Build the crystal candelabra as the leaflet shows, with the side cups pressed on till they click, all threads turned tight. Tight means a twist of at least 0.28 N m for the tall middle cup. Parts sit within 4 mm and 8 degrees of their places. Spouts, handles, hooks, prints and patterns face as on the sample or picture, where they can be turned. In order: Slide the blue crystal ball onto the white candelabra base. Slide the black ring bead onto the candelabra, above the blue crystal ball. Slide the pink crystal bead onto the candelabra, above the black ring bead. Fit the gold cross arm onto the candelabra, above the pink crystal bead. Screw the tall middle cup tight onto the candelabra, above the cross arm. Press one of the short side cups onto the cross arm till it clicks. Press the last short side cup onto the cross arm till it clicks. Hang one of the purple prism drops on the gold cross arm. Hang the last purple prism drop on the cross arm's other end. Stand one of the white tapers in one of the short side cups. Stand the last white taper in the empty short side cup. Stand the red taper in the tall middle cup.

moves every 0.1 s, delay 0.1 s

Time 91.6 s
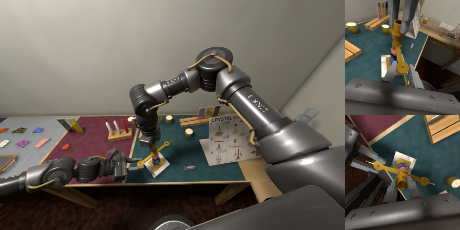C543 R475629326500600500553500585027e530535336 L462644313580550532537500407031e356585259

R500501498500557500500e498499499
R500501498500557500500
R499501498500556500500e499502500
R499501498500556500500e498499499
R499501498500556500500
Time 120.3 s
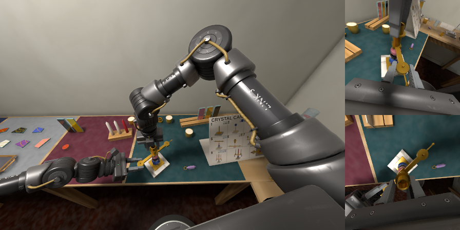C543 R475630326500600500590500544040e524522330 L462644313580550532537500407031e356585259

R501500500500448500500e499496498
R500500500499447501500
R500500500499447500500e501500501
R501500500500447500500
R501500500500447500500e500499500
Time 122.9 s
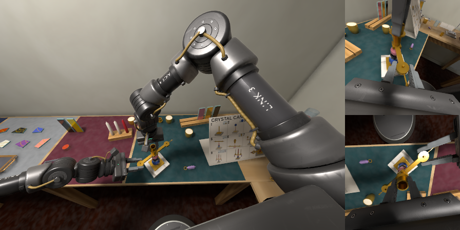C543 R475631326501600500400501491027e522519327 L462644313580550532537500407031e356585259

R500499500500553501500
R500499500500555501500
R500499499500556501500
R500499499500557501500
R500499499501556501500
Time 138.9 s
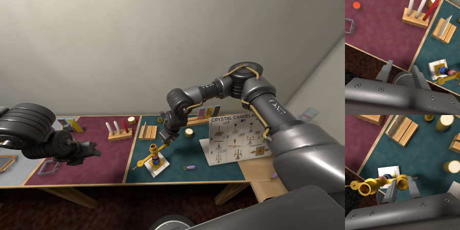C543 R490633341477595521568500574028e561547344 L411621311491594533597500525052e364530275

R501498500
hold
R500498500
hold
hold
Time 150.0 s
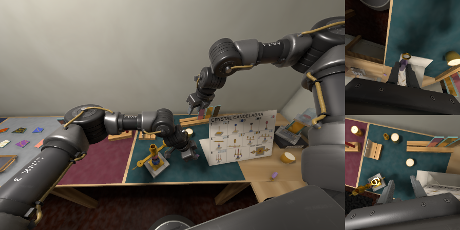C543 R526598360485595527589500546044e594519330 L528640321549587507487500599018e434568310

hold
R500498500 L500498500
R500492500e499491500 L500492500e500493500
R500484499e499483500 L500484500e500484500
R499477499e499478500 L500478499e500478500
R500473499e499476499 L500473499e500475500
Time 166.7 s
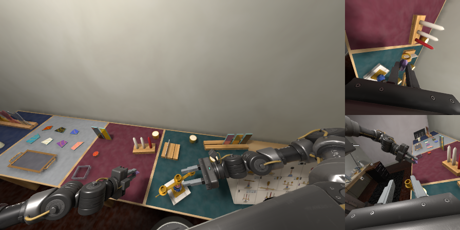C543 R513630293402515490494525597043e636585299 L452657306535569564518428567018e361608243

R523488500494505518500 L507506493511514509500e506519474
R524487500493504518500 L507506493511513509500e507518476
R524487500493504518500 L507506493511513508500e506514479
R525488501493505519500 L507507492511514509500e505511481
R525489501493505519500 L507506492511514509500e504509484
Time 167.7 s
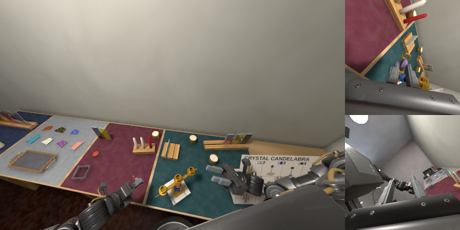C543 R536619293408460506490539591043e640592286 L458662299545557568559423525018e365618227

R499500501
R502500500499501502500 L501500500501501500500
R512497500497503508500 L503502497504506503500
R522494500495504514500 L506505493508511507500
R528493499494504517500 L507506491510513509500
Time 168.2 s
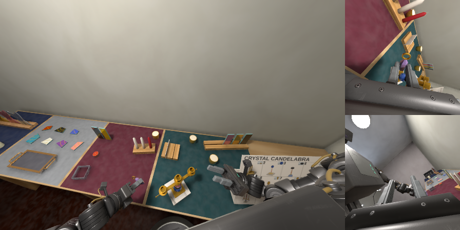C543 R541618293414451511488542590043e640596283 L460663297549555568564425515018e365618226

R529493499494505518500 L507506491511513509500
R529494499494505519500e492533465 L506506491510513508500
R527496498494504518500e492533453 L506506492510512508500
R525497498495504516500e492531442 L505505493509512507500
R523498498495504515500e489528438 L505505493508510506500
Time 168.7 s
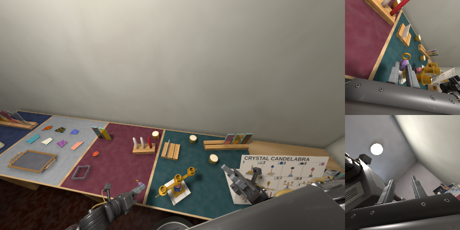C543 R554616293432430522482546587043e636612263 L463666293555551566575435488018e365619224

R523499499495504514500e483527435 L505505493507510506500
R526499499495505516500e472529428 L506505493509511507500
R530500499494505517500e459531425 L506505493510513508500
R532502498493505518500e447531429 L506506492510513509500
R532503498493505519500e439528437 L506506491510513509500
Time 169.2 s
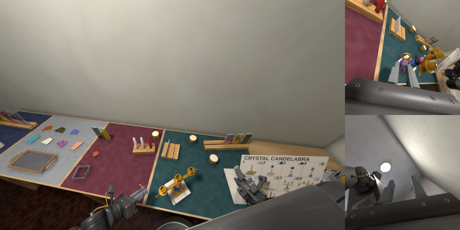C543 R568615292455417534475548584043e619627227 L466669290562549561577449462018e365619224

R531505498493505519500e435524446 L507507491510514508500
R532506498494506519500e435518456 L506506492510514508500
R532507497494506519500e438513466 L506506492510513509500
R532509497494505519500e443508473 L507507492511513509500
R532510496493505519500e452505481 L507506491511514508500
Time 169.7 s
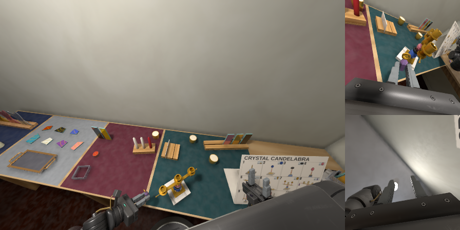C543 R587619291491412547466547581043e588635205 L470673285569548554570474433018e365619226

R532511496494505519500e464502488 L507506491510514508500
R532512496494505519500 L506506492510513509500
R531514497494505519500 L507507493510513509500
R531515496494505519500 L511506497508511507500
R530516495494505519500 L514505501505508504500
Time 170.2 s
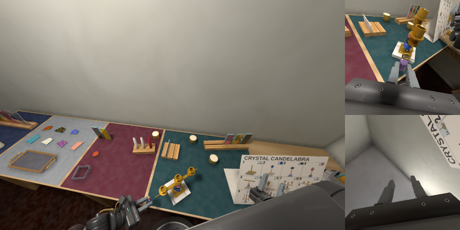C543 R602625289521419556458544580043e574636200 L473676281573550546555496417018e366619230

R529517494494505519500 L510503502503504502500
R529519494494505519500 L504501501501501501500
R528519494494505518500
R528520493494505518500
R527521493494505519500
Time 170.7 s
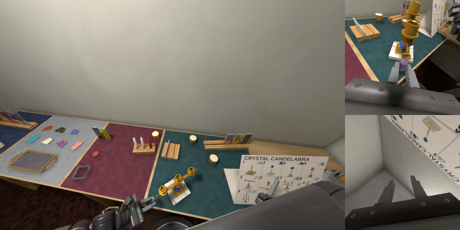C543 R619635285553440560451537579043e569633196 L477677282574550544551500414018e368621232

R527522492493505518500
R526523492493504518500
R526524491494505519500
R525524490494505519500
R524524490494505518500
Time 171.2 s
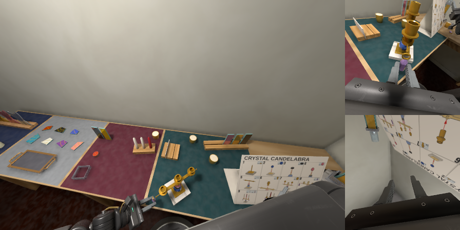C543 R633648281574469560447528580043e569630191 L477677282574550544551500414018e368621232

R523525490494505518500
R522525489494505518500
R522524489494504518500e513491491
R521524488494504519500e516490491
R521524487494505519500
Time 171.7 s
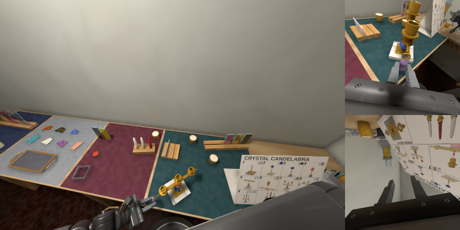C543 R645661275583502555446519582043e574625186 L477677282574550544551500414018e368621232

R519524486494505518500
R519523486494504518500
R518522485494504518500
R518521484494505518500
R517521483494505519500
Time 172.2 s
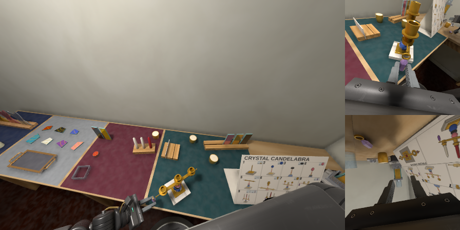C543 R655673267582535546448510585043e584619182 L477677282574550544551500414018e368621232

R516518483494504519500
R515517483494504519500
R515515482494504518500
R514513480494504518500e527473494
R513509480494504518500e520476494
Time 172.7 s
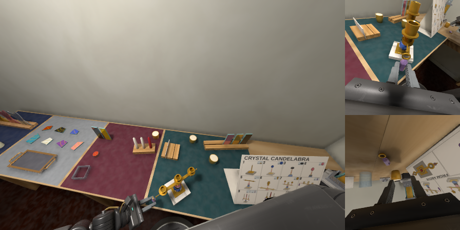C543 R663682257568565535453502588043e600606178 L476677282574550544551500414018e368621232

R511506481495503516500e518480497
R506504488497502510500e513487499
R501502495e505495500
Re501499500
hold
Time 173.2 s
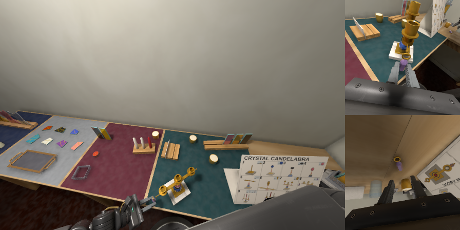C543 R666684252558576529456500590043e604600177 L476677282574550544551500414018e368621232

hold
R500500500
L502500501
L506500504
L510500506500500501500
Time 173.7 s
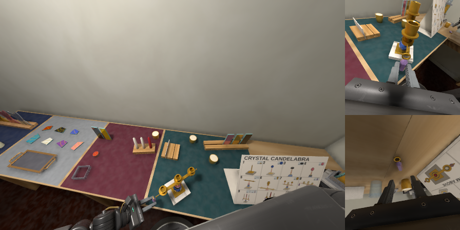C543 R666684252558576529456500590043e605600178 L478677283574550544551500414018e369621233

L511500506
L510500505
L507503504500499500500
L505503503
L502502501
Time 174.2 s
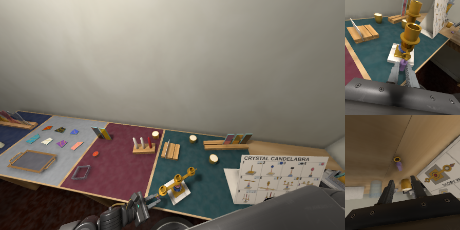C543 R666684252558576529456500590043e605600178 L482678285574551545552501414018e373624235

hold
hold
L499500500500500500520
hold
L500500500
hold
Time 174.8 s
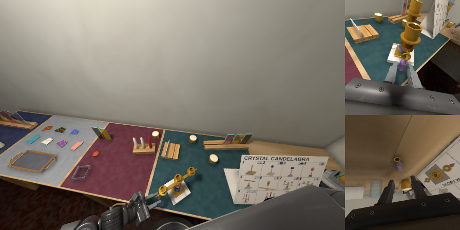C543 R666684252558576529456500590043e605600178 L482678285574551545552501414038e373624235

hold
hold
R503511500499502501500e493514505
R506522500499503501500e487527511
R508526501e485531514
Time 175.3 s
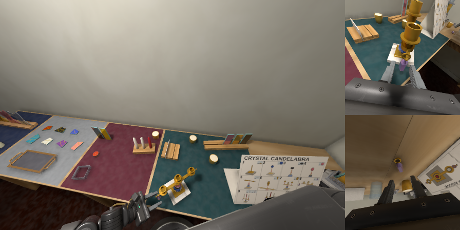C543 R668688252558577527457500591043e602606180 L482678285574551545552501414038e373624235

R508525502500501500500e486528515
R507521503e493521513
R504516502
R502508501
hold
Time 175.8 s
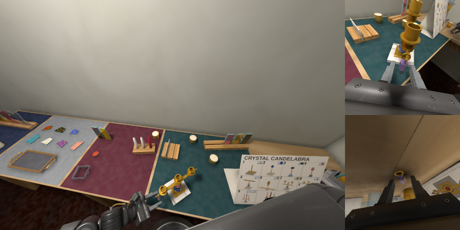C543 R670698253558577527458500591043e599615185 L482678285574551545552501414038e373624235

R500500500
hold
R500500500500500500496
hold
R500500500500500500496
hold
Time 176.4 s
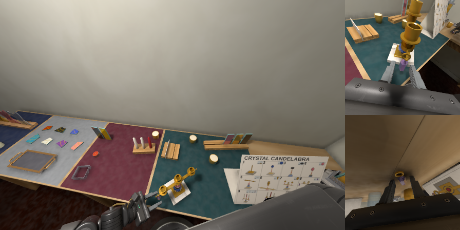C543 R671698253558577527458500591035e599615185 L482678285574551545552501414038e373624235

R500499500500500500496
hold
R500500500500500500496
hold
R500500500500500500496
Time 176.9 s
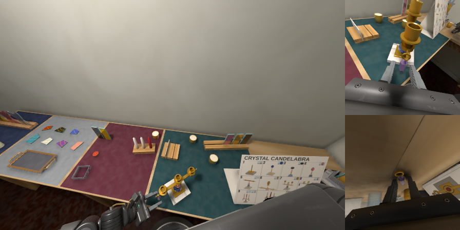C543 R671698253558577527458500591023e599615185 L482678285574551545552501414038e373624235

hold
R500500500500500500496
hold
R500500500500500500496
hold
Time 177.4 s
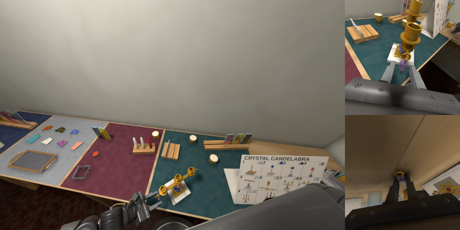C543 R671698253558577527458500591018e599615185 L482678285574551545552501414038e373624235

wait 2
R498487500500500500496 L489495495
R494475501500498501500e495491489 L478490493500500501500
R481474503500493502500e484494487 L471488506498500503500
R466479506500488503500e474499487 L470488523496499505500
R456484509500484504500e466503488 L470488536495498506500
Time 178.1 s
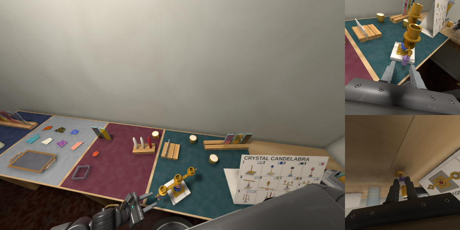C543 R665690254555578531452499588018e592613181 L473674286572554544552501415038e365616237

R452489512500482504500e465505490 L472488543494498507500
R450491513501480504500e473500491 L474487546494498508500
R450490514502480504500e477499492 L475486546493498509500
R452488515502480503500e483496493 L476486544493498509500
R452488518503480502500e491492492 L476486545493497510500
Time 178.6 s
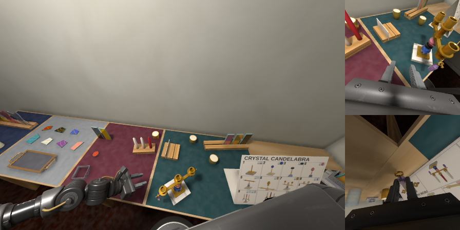C543 R639683260536580547426494567018e578613175 L458667309562568540555499417038e361601255

R453487520503480502500e497490492 L477487547493497510500
R454486520504480502500 L478487547493497510500
R455485521505480501500 L478487547493497510500
R457485521505481500500 L478488546493498510500e517470539
R458484522505481500500 L478488546493497510500
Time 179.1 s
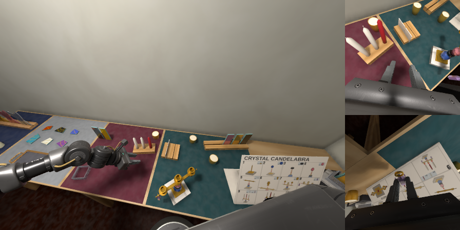C543 R615675270515577562407490536018e576609172 L446661333546582533560499420038e367586275

R459483524506481500500 L477488547493497510500
R460482524507481499500 L478489546493497510500
R461482524508481498500 L478489544494497509500
R462481524508482498500 L481491536495498508500
R463481524508482498500 L485493526496498506500
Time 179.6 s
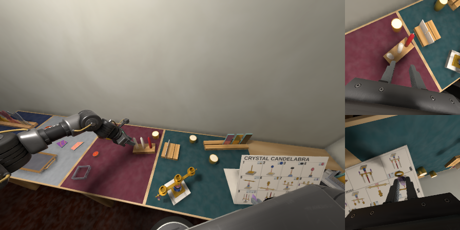C543 R591665284492568573400490497018e579611174 L433654359529593524564499423038e381573292

R464481523508482497500 L492497514498499504500
R466480523509483496500 L497499504
R466479523510483496500
R467480523510483496500
R469480523510484496500e510518520
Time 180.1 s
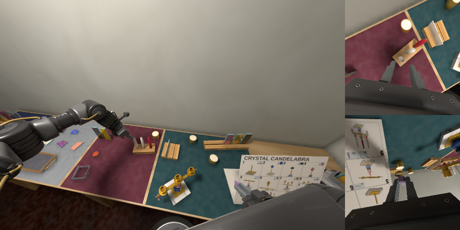C543 R573655297472557577406501465018e586617182 L431653363526594522565500424038e385571296

R471480523511484496500e516515521
R475482521510486496500e545496518
R477484518510487496500e578476523
R479485515509488496500e596464538
R481486514509489497500e593463557
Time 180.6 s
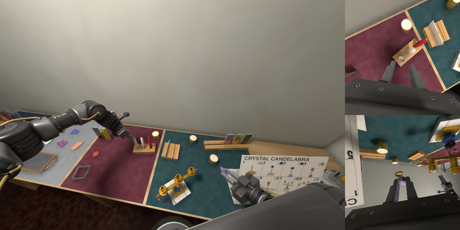C543 R559645308456546577419516444018e615613196 L431653363526594522565500424038e385571296

R483488513509490497500e566474558
R482488514509490496500e534492546
R478484516511488495500e517503539
R477481517513487494500e510507537
R478481517513486494500e507508535
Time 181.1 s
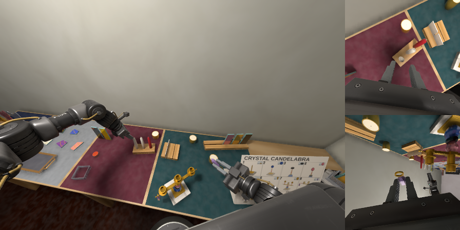C543 R549638315444537574432532434018e635608221 L431653362526594522565500424038e385571295

R485486513510490495500e504506525
Re502502511
R499499500501499500500
hold
hold
